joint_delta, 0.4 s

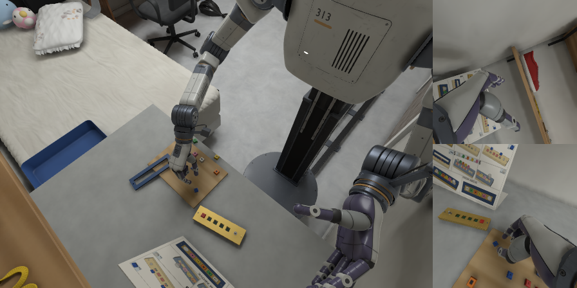R joints -1 37 -23 105 40 -46 26, 469 -185 860, -4 40 -92, 99 10 0, 11, tips 15 29 124, 15 66 126, 7 43 73, -10 41 64, -21 39 58. L joints 3 19 -9 142 -7 -57 131, 526 192 1257, 79 -59 14, -61 -75 26, 96, tips 15 12 123, 21 -106 124, 4 -106 125, -13 -107 122, -28 -104 102. Torso joints 838. Base. Camera 652 135 1642, -37 -38 -85, -68 73 -3

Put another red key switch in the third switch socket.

R388602584510581588494505t500496500i500503499m500500500r500500501l500500502 L500500500500500500500500 B500500500
